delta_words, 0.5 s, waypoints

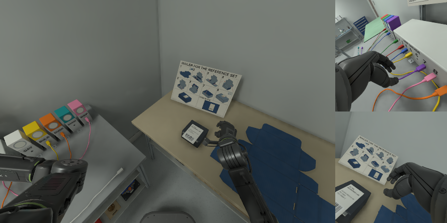R 232 498 334, -2 85 52, 48 -45 76, 21, tips 13 22 104, 20 56 106, 5 57 105, -8 34 56, -18 33 50. L -707 557 101, -20 97 16, 64 1 77, 21, tips 12 -22 104, 20 -56 106, 5 -56 105, -8 -34 55, -18 -33 50. Base. Head 0 48. Camera 1513, 0 74 67, 100 0 0

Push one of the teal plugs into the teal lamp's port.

R right 0 tipaway 0 close 1t500499501i500500500m500500500l501500499 L left 5 down 7 near 98 tipnear 11 cw 25 tipleft 16 close 1t500500500i500500500m500500501r500500499l500500500 B500500500
